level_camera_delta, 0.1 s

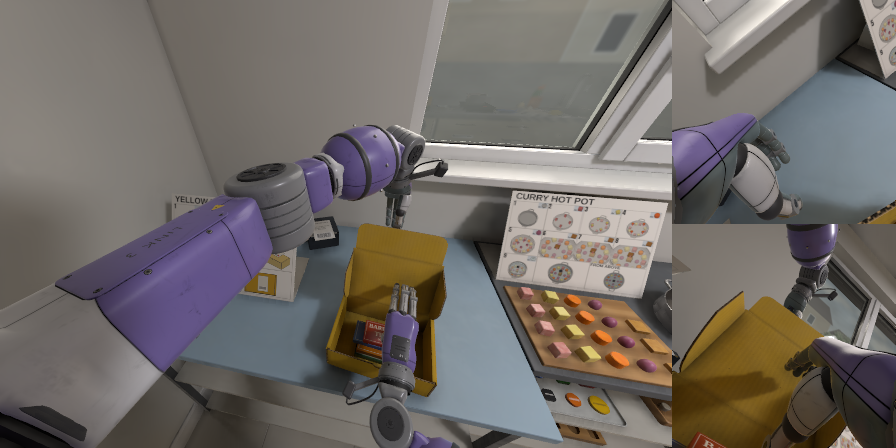R 143 496 309, 26 50 83, 15 -87 48, 96, tips 16 -12 123, 21 106 124, 4 106 125, -13 107 122. L 163 361 469, -5 95 -32, -30 -32 -90, 39, tips 15 -20 124, 21 -75 125, 4 -73 125, -12 -75 122. Base. Camera 1395, 0 60 80, 100 0 0

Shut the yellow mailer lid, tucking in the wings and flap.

R501506501500500499500t500488495i500500500m500500500r500500499 L504488481503499505501t500501500i500500500m500501500r500501500
